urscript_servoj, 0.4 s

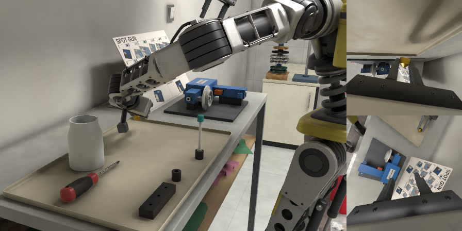R joints 101 23 -73 97 97 -85 -74, 441 20 334, 18 39 -90, 44 79 43, 54. L joints 20 81 -45 88 144 -44 75, 438 374 60, 46 -66 -60, 88 41 22, 25. Torso joints 467. Base. Camera -328 1050 391, 64 -70 -31, -74 -68 1
servoj([1.7591, 0.3972, -1.2664, 1.6851, 1.7011, -1.4858, -1.2955]) # right
rq_move(130) # right
servoj([0.3484, 1.4186, -0.7918, 1.5438, 2.5140, -0.7690, 1.3007]) # left
rq_move(196) # left
set_torso([0.467])
set_base([0.000, 0.000, 0.0000])

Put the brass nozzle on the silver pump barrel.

servoj([0.4672, 1.2672, -0.7579, 1.4903, 2.3058, -1.0380, 1.0225]) # left
rq_move(210) # left
set_base([0.000, 0.000, -0.0003])
